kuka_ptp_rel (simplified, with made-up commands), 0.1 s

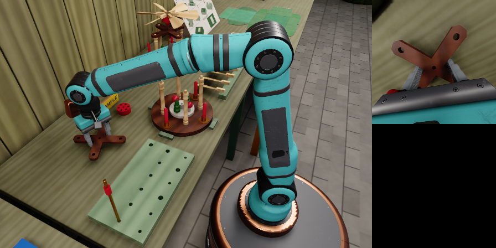R joints -36 10 101 0 69 41, 614 403 35, 0 0 -100, 8 100 0, 64. Camera -76 694 742, 49 -54 -68, -75 -67 0

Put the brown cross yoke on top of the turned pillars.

GRIP(51.7)
